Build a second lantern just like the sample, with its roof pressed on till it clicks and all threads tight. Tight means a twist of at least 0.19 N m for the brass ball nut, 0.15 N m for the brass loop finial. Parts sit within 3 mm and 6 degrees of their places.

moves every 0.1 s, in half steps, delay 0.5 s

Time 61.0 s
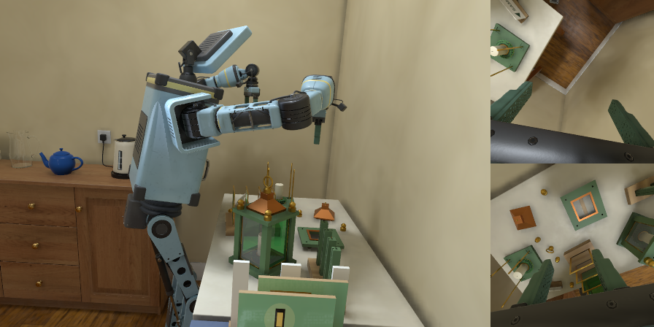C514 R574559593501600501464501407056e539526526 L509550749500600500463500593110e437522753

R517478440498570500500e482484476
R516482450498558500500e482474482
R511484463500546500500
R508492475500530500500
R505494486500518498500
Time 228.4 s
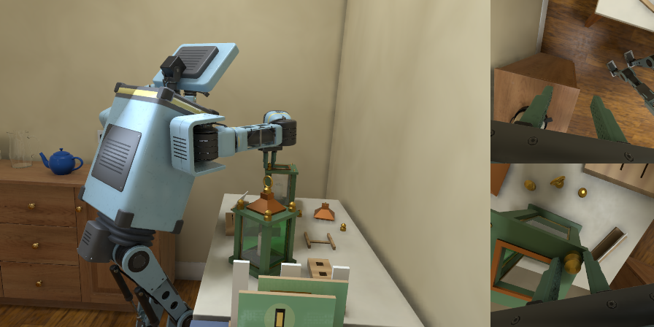C514 R533605663500600500421500439033e539552586 L429564728499600500502500400055e361537705

R500500500500390500500e502498500
R500500500500392500500
R500500500498390500500
R500498500498390500500e498500502
R500500500498390502500
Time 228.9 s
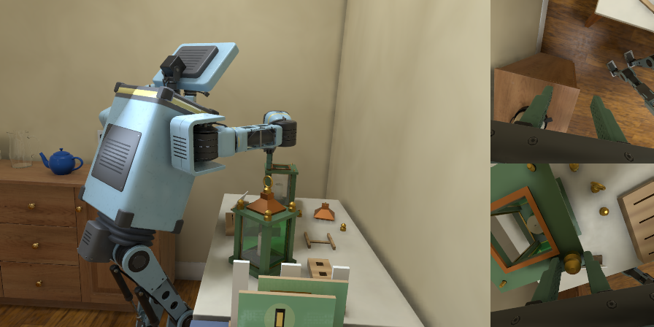C514 R533605663501600500502500400033e539553586 L429564728499600500502500400055e361537705

R500500500498392502500
R500502500500390500500e500500500
R500500500500390500500
R500498500500390500500
R500502500498392500500
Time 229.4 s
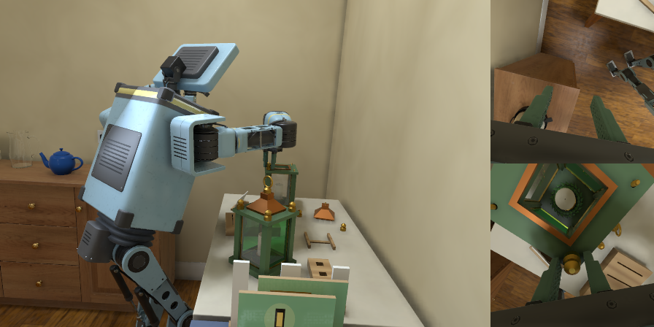C514 R533605663501600500586499449033e539553586 L429564728500600500502500400055e361537705

R500500500498392500500e500496502
R500500500498390500500
R500500500500392500500
R500498500500402502500
R500500500500416502500e500498500
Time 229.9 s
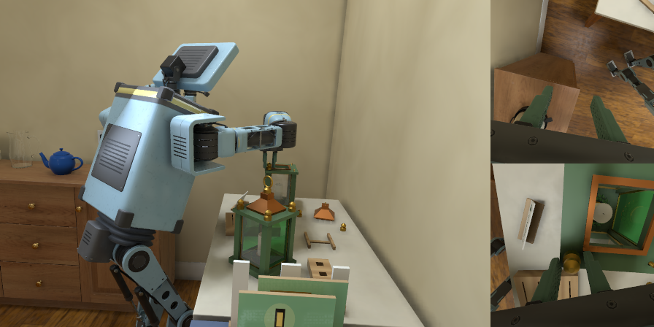C514 R533605663500600500588500547033e539554586 L429564728499600500502500400055e361537705

R500500500500450500500
R500500500500482498500
hold
hold
R500500500500526500487
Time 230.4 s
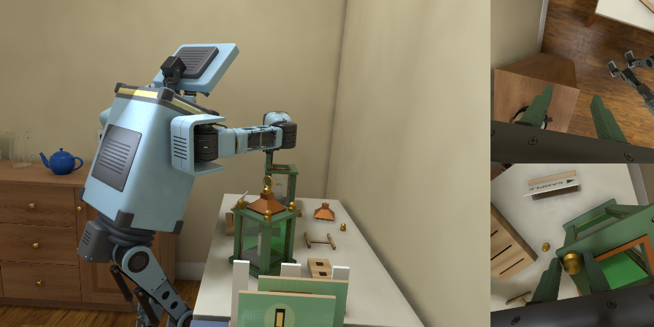C514 R533605663500600500512500599033e539554586 L429564728500600500502500400055e361538706

R500500500500554500500
R500500500500580500500
R500500500502598500500e500496500
R500500500502608500500
R500500500502610500500
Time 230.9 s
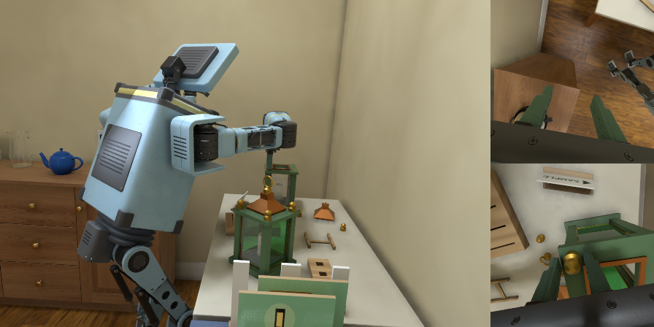C514 R533605663501600500499500600033e539554586 L429564728499600500502500400055e361538706

R500500500500610500500e500496500
R500500500500610500500
R500500500500610498500
R500500502500610498500e498496500
R500500502502608498500
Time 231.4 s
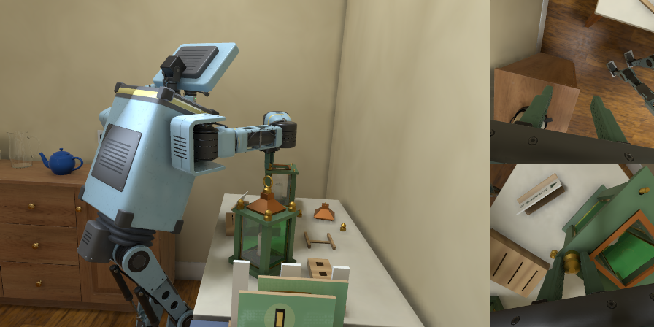C514 R533605662500600500574500568024e539554586 L429564728499600500502500400055e361537705

R500500502502610498500
R502500502502610500500e502496498
R502500500502610500500
R502500500502610498500
R502500500500610500500
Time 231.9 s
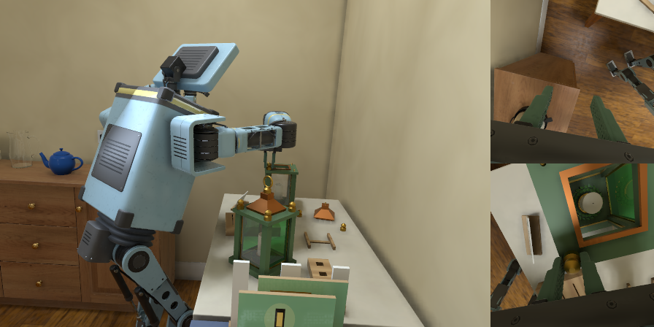C514 R533605662500600499598500483024e539553586 L429564728499600500502500400055e361538705

R502498500500610500500e498494500
R502498500502610498500
R502498500502610498500
R502498500502606500500e502496498
R502498500500600500500
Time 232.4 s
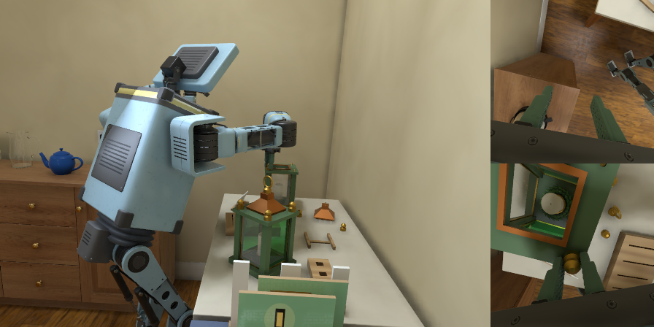C514 R533605663501600500527500404024e539553586 L429564728500600500502500400055e361538706

R502498500500582498510
R502498500500524498509
R500500500500462500500
R498502500500418500500e500498500
R500500500500394500500
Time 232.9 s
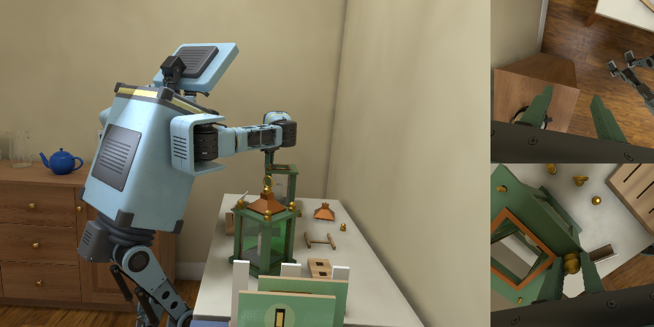C514 R533605663500600500434500425024e539552586 L429564728499600500502500400055e361538705

R500498500498386500500
R500502498498384500500e500502502
R500500500498384502500
R500500500498386502500
R498500500500386500500e500500500
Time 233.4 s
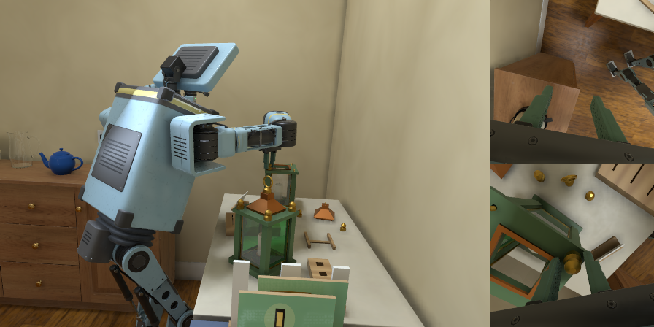C514 R533605663501600500447501415033e539552586 L429564728499600500502500400055e361537705

R500500500500384500500
R500500500500384500500
R500502500498386500500e500500502
R500500500498386500500
R500500500498386500500
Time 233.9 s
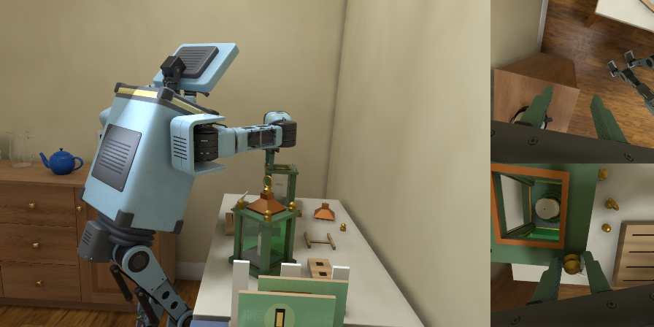C514 R533605663500600500549500413033e539553586 L429564728499600500502500400055e361537705

R500498500500386502500e500500500
R500500500500386502500
R500500500500386500500
R500502500498384500500e498500502
R500500500498384500500
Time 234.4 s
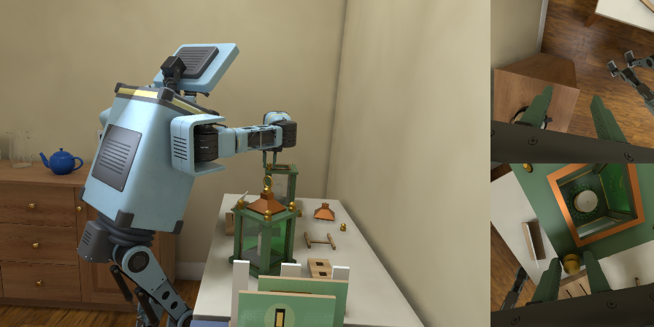C514 R533605663501600500600499491033e539553586 L429564728499600500502500400055e361538706

R500500500500386500500
R500500500500386500500e500500500
R502500500500386500500
R500500500500386500500
R500502500498394500500e500500500
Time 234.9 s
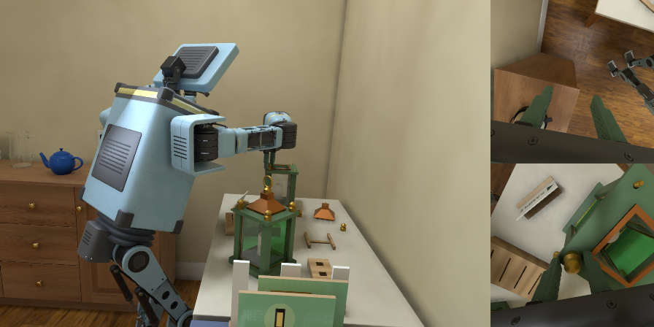C514 R533605663500600500557500582033e539554586 L429564728499600500502500400055e361538705

R500498500498408500500
R500498500500444500500
hold
R500502500
hold
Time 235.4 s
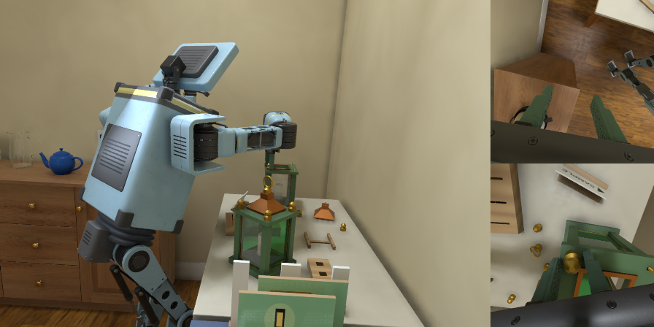C514 R533605662501600500446500584033e539554586 L429564728499600500502500400055e361537705

hold
hold
R500500500500526500467
R500500500500556500500
R500500500500584500500e500494500
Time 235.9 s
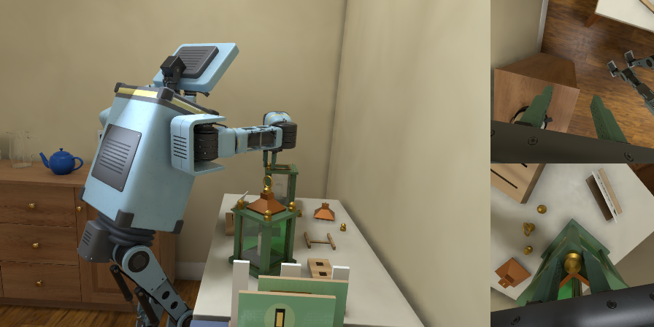C514 R533605663501600500421501562033e539554586 L429564728499600500502500400055e361538705

R500500500500602500500
R500500500500610500500
R500500500502610500500
R500500500502610498500e500494500
R500500500502610498500
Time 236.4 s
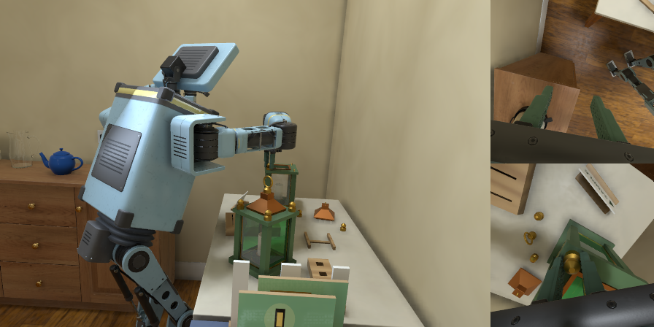C514 R533605663501600500449500586023e539554586 L429564728499600500502500400055e361538706

R500500500502610500500
R500498500502610500500e500498500
R500498500502610500500
R500498500502610500500
R500498500500610498500e500496500
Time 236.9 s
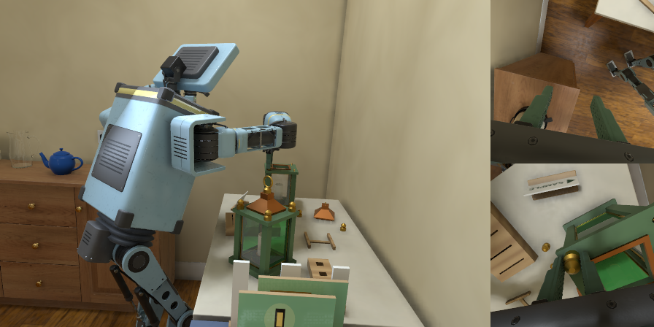C514 R533605663501600500547500588023e539553586 L429564728500600500502500400055e361538705

R500498500500610498500
R500498500502610498500e500494500
R500498500502610498500
R502498500502604500500
R502498500500594500500e500496500
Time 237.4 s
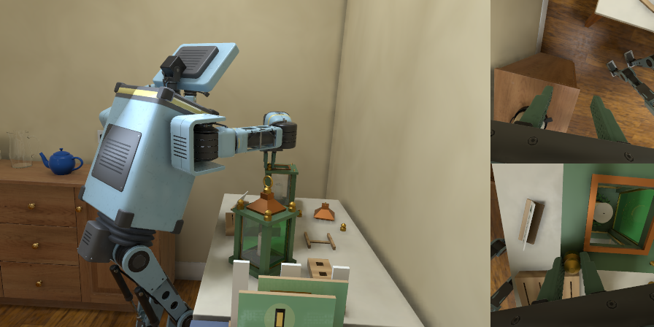C514 R533605663500600500600500506023e539554586 L429564728499600500502500400055e361538706

R502498500500578500500
R502498500500562498500
R502498500500556498500
R502498500500554498500
R502498500500554500500e500492500
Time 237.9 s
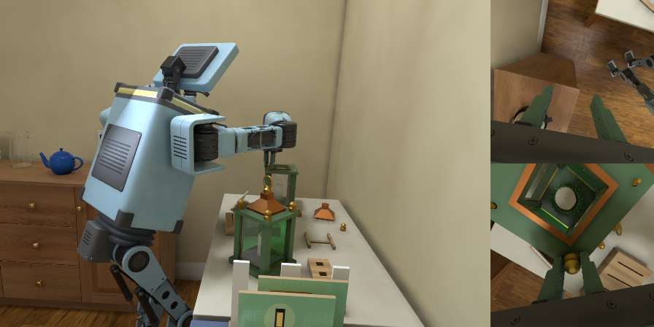C514 R533605663500600500562500421023e539553586 L429564728499600500502500400055e361538705

R502498500502552500500
R502498500502540498500
R500498500500528498500
R500500500500490500500
hold
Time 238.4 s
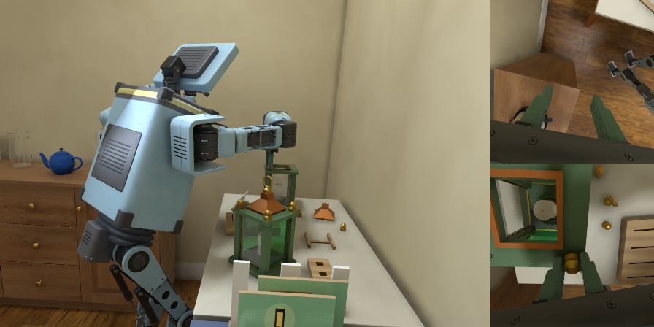C514 R533605663500600500513500401023e539553586 L429564728499600500502500400055e361538706

hold
hold
hold
R500500500500518500500
R500500500500536500500
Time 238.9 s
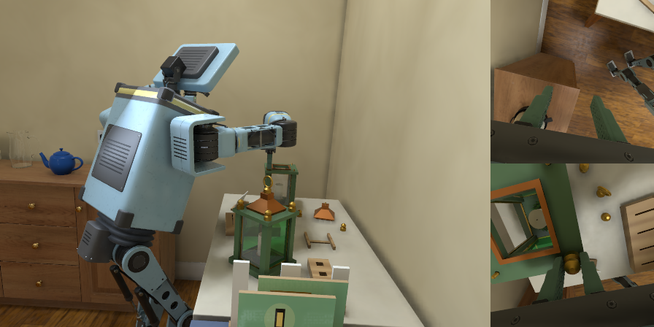C514 R533605663500600500501500400023e539553586 L429564728500600500502500400055e361538706

R500500500500528500500
hold
hold
hold
hold
R500500500500526500500
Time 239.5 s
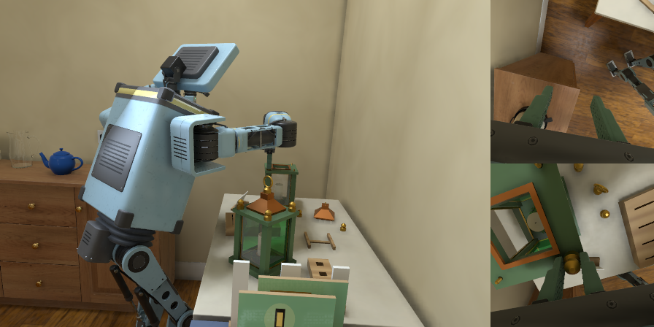C514 R533605663500600500486500401023e539553586 L429564728499600500502500400055e361538706

R500500500500548500500e500494498
R500500500500558500500
R500500500502554500500
R500500500502536500500
hold
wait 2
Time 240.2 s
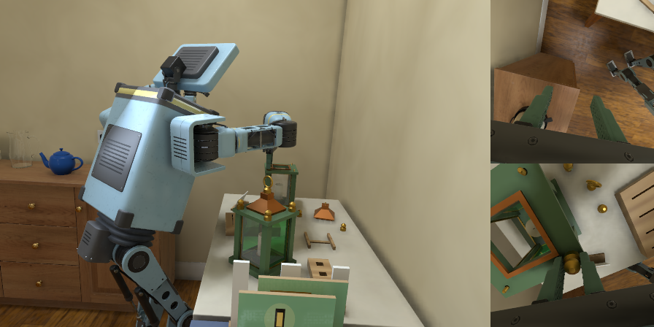C514 R533605663500600500464500407024e539552586 L429564728499600500502500400055e361538706

hold
R500500500500500500512
hold
hold
hold
hold
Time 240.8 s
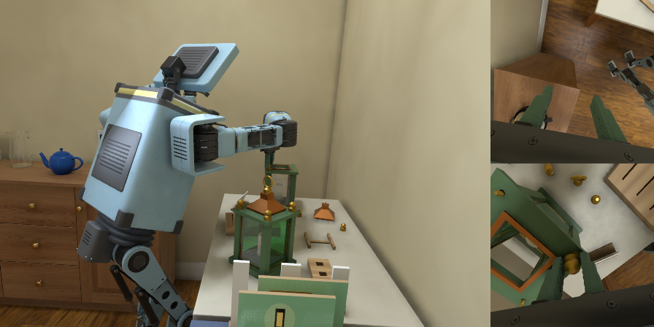C514 R533605663500600501445501416024e539552585 L429564728499600500502500400055e361538706

hold
R500488500500502500500
R500472500
R500450500
R503440494
R516454478e510472479
R530480457500500502508e524482460
R545500438
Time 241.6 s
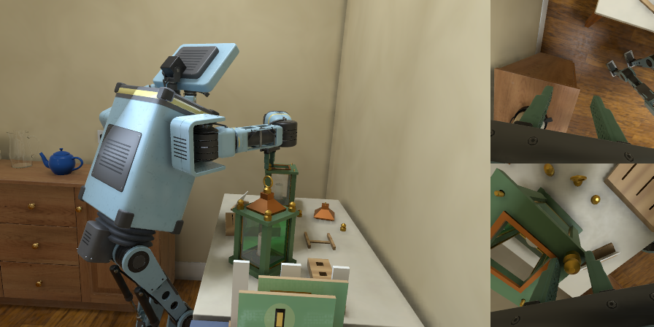C514 R533604663500600501445501417036e539551585 L429564728499600500502500400055e361538706

R554512429
R550516433
R539514446
R525510464
R516504478
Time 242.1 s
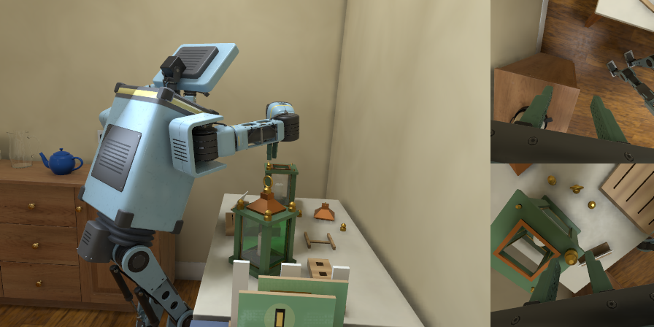C514 R537593656500600501445501417042e544546577 L429564728500600500502500400055e361538706

R507502489
hold
R500500500
hold
B501500500
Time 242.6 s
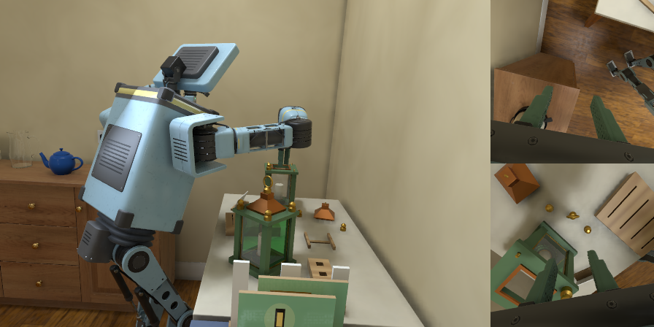C514 R548597642500600501445501417044e550549564 L429564728499600500502500400055e361538706

B509499500
B523497499
B538495499
B549493499
B554492499
B551493499
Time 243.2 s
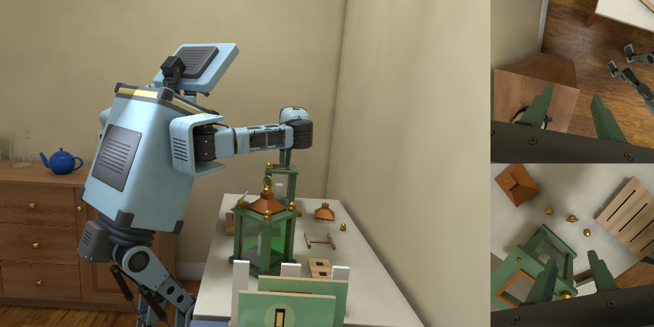C514 R549597641500600501445501417044e550549564 L429564728500600500502500400055e362538706

B542494499
B529496499
B513498499
hold
hold
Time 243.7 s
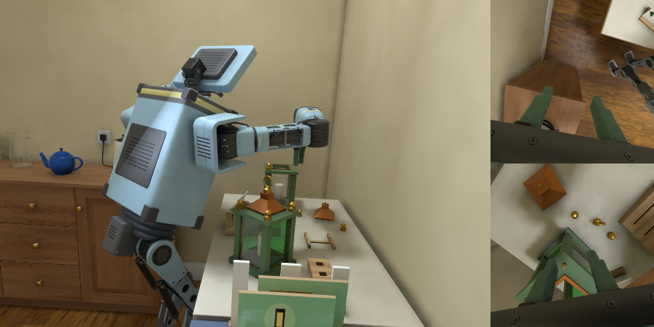C514 R568597655500600501444500417044e566549576 L449564742499600500502500400055e378538718

hold
hold
hold
hold
hold
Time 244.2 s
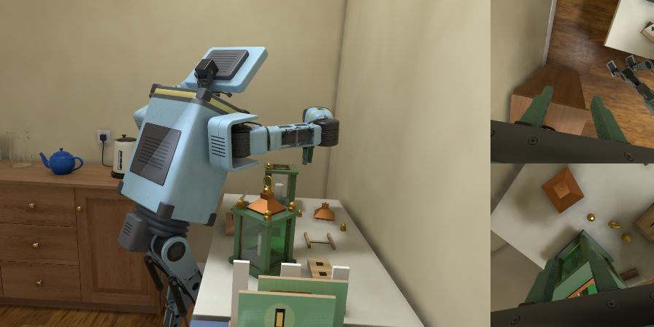C514 R576596660500600501444501417044e577549583 L457564748499600500502500400055e389538726

R503504494500492500500
R511514487500484500500
R520526474500470500500
R527536461500454500500
R537548448500438500500
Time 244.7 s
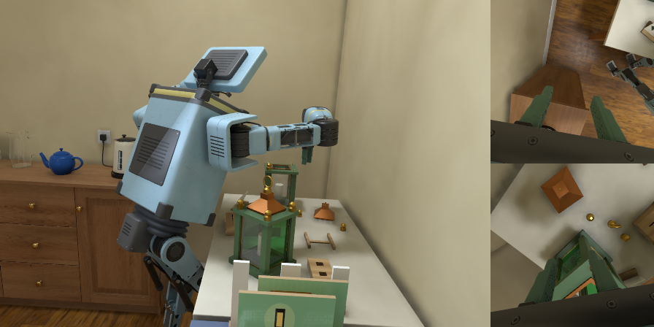C514 R576597660500600501444501417044e577549583 L457564748499600500502500400055e389538726

R543556440500428500500
R546562436500422500500e510524439
R546562436500420500500e507520441
R546560436500422500500
R546560436500422500500
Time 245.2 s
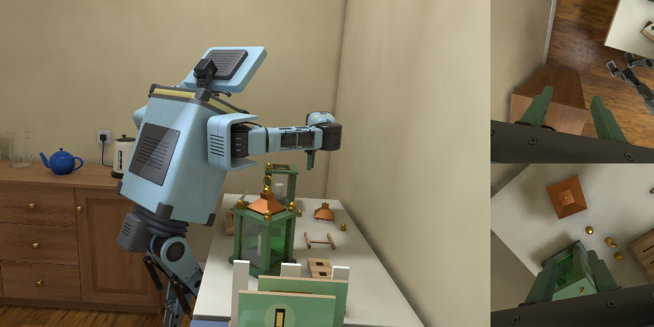C514 R582604652500600501476501403044e579554575 L457564748500600500502500400055e389538726

R546560436500420500500
R546560436500420498500
R544560436500422498500
R545560438500422500500e497512462
R541554442500428500500
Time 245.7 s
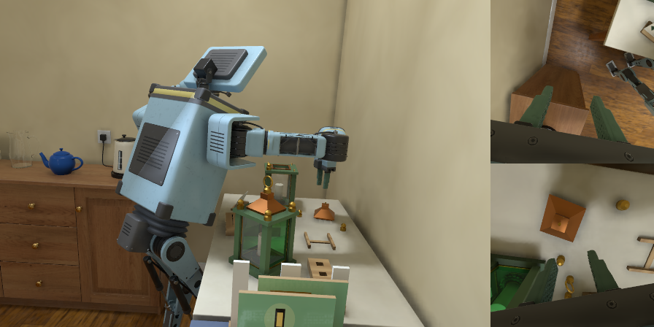C514 R594619637499600501540501408044e581559562 L457564748499600500502500400055e389537726

R538546450500438500500
R530538459500450500500
R523530468500460498500
R516520478500472498500
R509512487500484500500
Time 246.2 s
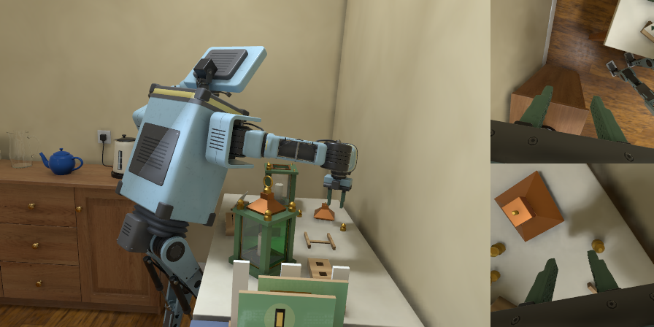C514 R607637618499600501593501464044e580565548 L457564748499600500502500400055e389538726

R503506494500494500500
hold
R500500500
hold
hold
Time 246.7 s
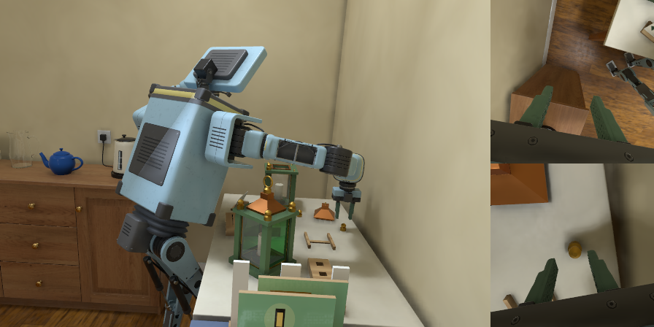C514 R613644611500600501600500496044e580568544 L457564748499600500502500400055e389538726

hold
R500512500
R502526500
R502542500
R502550500
R500542500
R500526500
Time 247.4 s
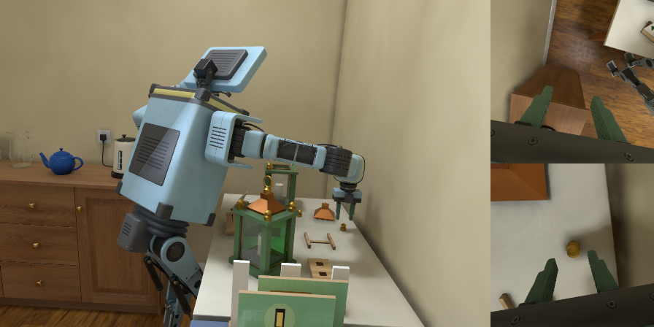C514 R613645611500600501600500496044e579568544 L457564748499600500502500400055e389538726

hold
hold
R500500500500498500460
R500500500500498500460
R500500500500500500460
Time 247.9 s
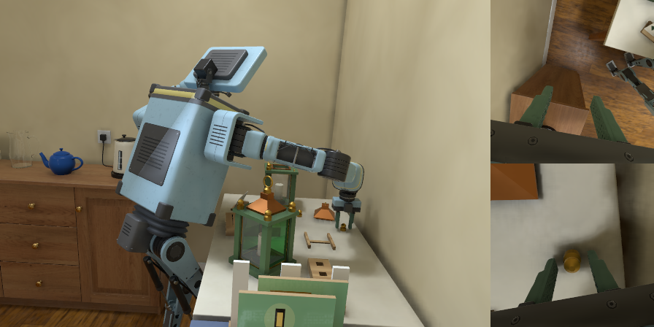C514 R613656611500600501600500496044e579573547 L457564748499600500502500400055e389538726

R500500500500500500471
hold
hold
hold
hold
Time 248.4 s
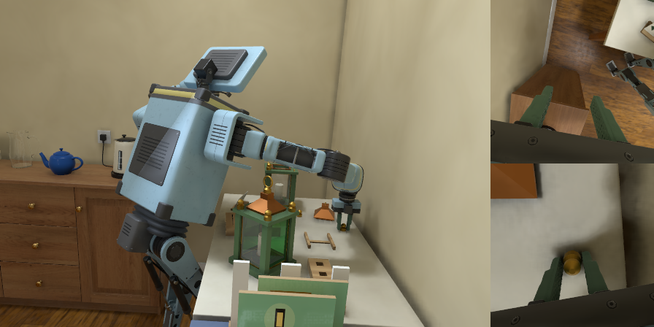C514 R613656611500600501600500497024e579573547 L457564748499600500502500400055e389538726

R500488500
R498472500e504480496
R496444502500498500500
R494422505500492500500
R485408513500482500500
R476404524500472500500
R463412537498456502500
R452422551498442502500
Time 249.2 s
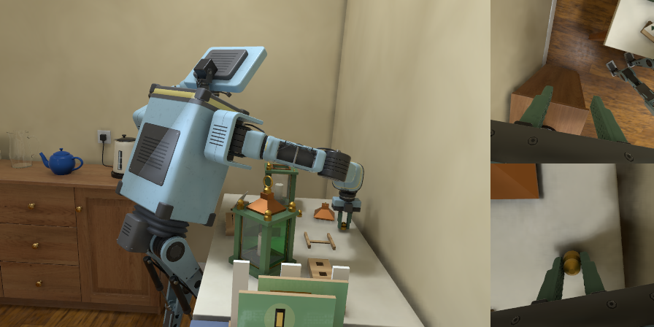C514 R613653611500600501600500497024e579571547 L457564748499600500502500400055e389538726

R443436561500432500500e507474537
R440448564500426500500e506476542
R438454564500424500500e504480548
R436454566500424500500
R438454566500426500500
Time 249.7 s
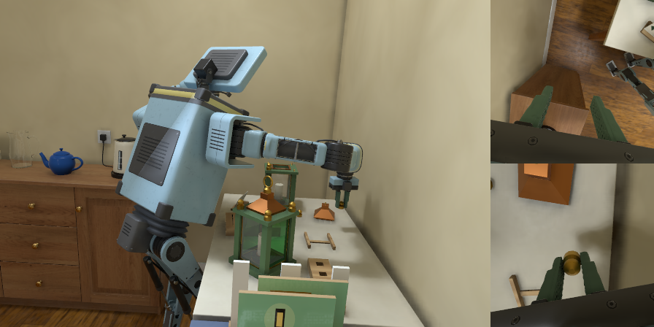C514 R606628617500600500597500525024e580562546 L457564748499600500502500400055e389538726

R438454566500426502500
R438454566500424502500
R438452566500424500500e494476563
R438454564500426500500e490472565
R439456562500428500500e486476566
